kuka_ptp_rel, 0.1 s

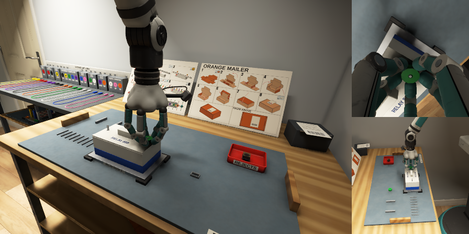R joints 11 34 112 0 34 -159, 544 -92 107, 0 0 -100, -85 53 0, 23, tips 0 -20 146, 18 -6 147, 12 16 147, -12 16 147, -19 -6 146. Torso joints 796. Base. Camera 166 -254 338, 90 21 -38, 25 -97 5

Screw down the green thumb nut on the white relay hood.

PTP_REL {A1 0.06, A2 0.04, A3 0.00, A4 0.38, A5 -0.03, A6 9.91}
GRIP(7.4)
SET_ring({ring_x -1.2, ring_y 1.2, ring_z -0.1})
